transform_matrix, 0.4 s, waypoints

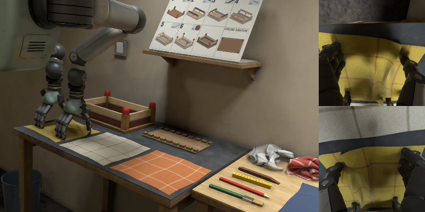R 398 29 16, -1 0 -100, -97 23 1, 120, tips 0 -71 144, 23 66 146, 0 67 146, -23 67 146. L 439 191 16, 0 0 -100, 97 -24 0, 122, tips 0 72 144, 23 -70 146, 0 -68 146, -23 -67 146. Base. Camera -611 -873 480, 86 44 -24, 48 -88 9
right matrix: -0.230 -0.973 -0.008 0.398 -0.973 0.230 0.003 0.029 -0.001 0.008 -1.000 0.016; gripper: 0.120; thumb: 0.000 -0.071 0.144; index: 0.023 0.066 0.146; middle: 0.000 0.067 0.146; ring: -0.023 0.067 0.146
left matrix: 0.240 0.971 -0.001 0.439 0.971 -0.240 0.002 0.191 0.002 -0.002 -1.000 0.016; gripper: 0.122; thumb: 0.000 0.072 0.144; index: 0.023 -0.070 0.146; middle: 0.000 -0.068 0.146; ring: -0.023 -0.067 0.146
base: 0.000 0.000 0.000

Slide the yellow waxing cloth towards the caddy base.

right matrix: -0.231 -0.973 -0.008 0.398 -0.973 0.231 0.001 0.029 0.001 0.008 -1.000 0.012; gripper: 0.098; thumb: 0.000 -0.063 0.145; index: 0.023 0.056 0.147; middle: 0.000 0.057 0.147; ring: -0.023 0.058 0.147
left matrix: 0.239 0.971 0.002 0.439 0.971 -0.239 0.001 0.191 0.002 0.002 -1.000 0.013; gripper: 0.099; thumb: 0.000 0.064 0.145; index: 0.023 -0.059 0.147; middle: 0.000 -0.057 0.147; ring: -0.023 -0.058 0.147
